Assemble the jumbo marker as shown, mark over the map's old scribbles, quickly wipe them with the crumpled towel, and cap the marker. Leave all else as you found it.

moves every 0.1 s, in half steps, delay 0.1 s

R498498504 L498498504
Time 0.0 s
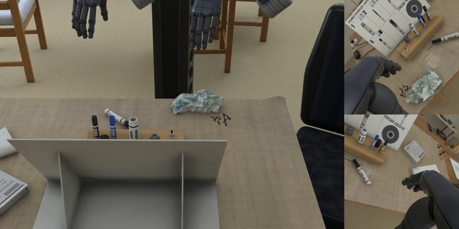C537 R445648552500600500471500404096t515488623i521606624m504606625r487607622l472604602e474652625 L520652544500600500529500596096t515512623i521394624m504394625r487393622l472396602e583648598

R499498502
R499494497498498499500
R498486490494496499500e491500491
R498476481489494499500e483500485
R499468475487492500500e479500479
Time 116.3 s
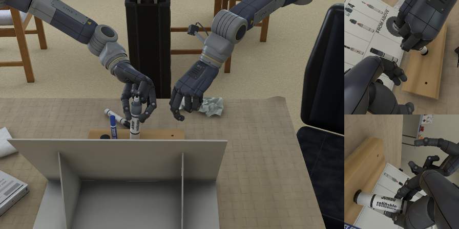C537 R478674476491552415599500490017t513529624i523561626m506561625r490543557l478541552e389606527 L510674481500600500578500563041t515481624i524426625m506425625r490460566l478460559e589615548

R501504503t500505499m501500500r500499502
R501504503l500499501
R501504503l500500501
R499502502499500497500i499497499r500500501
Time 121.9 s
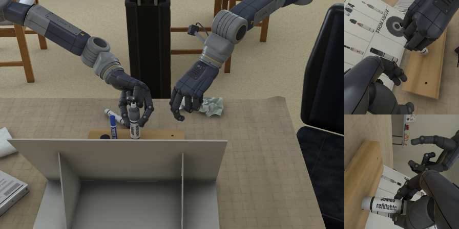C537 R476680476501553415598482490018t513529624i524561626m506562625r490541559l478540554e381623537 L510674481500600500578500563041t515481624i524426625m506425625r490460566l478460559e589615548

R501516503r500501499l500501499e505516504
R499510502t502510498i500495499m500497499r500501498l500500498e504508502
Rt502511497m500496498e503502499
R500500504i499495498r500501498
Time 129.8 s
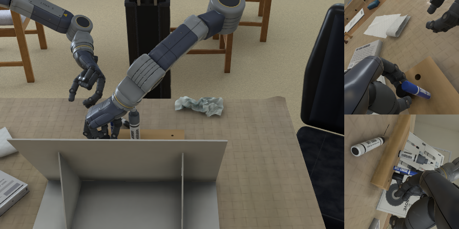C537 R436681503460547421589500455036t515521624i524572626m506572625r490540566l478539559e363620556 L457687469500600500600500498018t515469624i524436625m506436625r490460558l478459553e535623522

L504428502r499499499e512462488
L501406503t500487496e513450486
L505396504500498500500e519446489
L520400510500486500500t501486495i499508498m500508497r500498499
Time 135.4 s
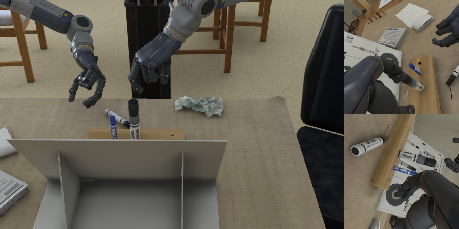C537 R436680503460547421589500455036t515521624i524572626m506572625r490540566l478539559e363620556 L490654485499600504591499542056t515488625i524417626m506417625r490460561l478461556e579605536

L590492557498480499500r500500502e570494585
L591492556498480499500r500500502l501500502e563494593
L591492556498480499500e557494602
L591490556498480499500r500500501l500500502e547498608
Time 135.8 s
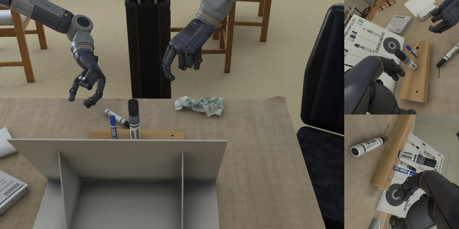C537 R436680503460547421589500455036t515521624i524572626m506572625r490540566l478539559e363620556 L510652497499600502583500556065t515493625i524413625m506413625r490459565l478461558e596602556

L587492554500480500500r500501501e537500610
L569494545501484498500l500500501
L549496533501490498500
L525496517
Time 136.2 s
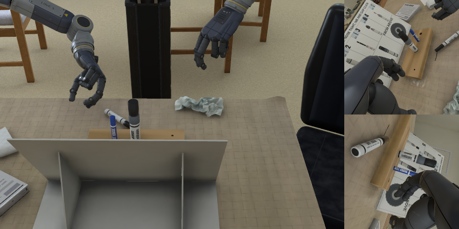C537 R437680503460547421589500455036t515521624i524572626m506572625r490540566l478539559e363620556 L529650510500600500573500568065t515493625i524413625m506413625r490460566l478461560e605602582

L506498505500498500500
hold
hold
hold
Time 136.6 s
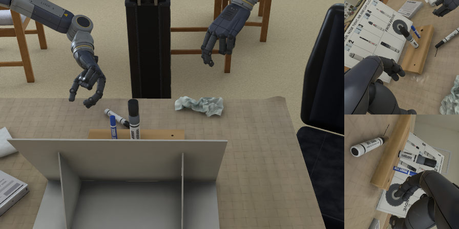C537 R436680503460547421589500455036t515521624i524572626m506572625r490540566l478539559e363620556 L531650510499600500572500569065t515493625i524413625m506413625r490460566l478461560e605602584

hold
hold
L499500502
hold
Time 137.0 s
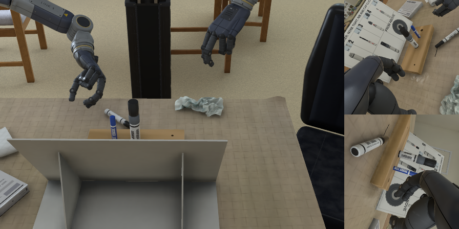C537 R436680503460547421589500455036t515521624i524572626m506572625r490540566l478539559e363620556 L531650511500600500572500569065t515493625i524413625m506413625r490460566l478461560e605602584

hold
hold
hold
hold
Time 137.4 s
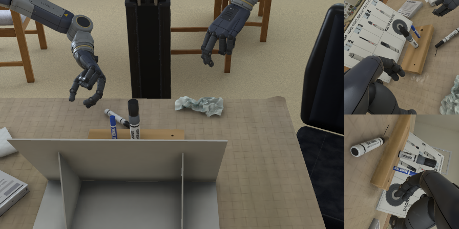C537 R436680503460547421589500455036t515521624i524572626m506572625r490540566l478539559e363620556 L531650511500600500572500569065t515493625i524413625m506413625r490460566l478461560e605602584

done
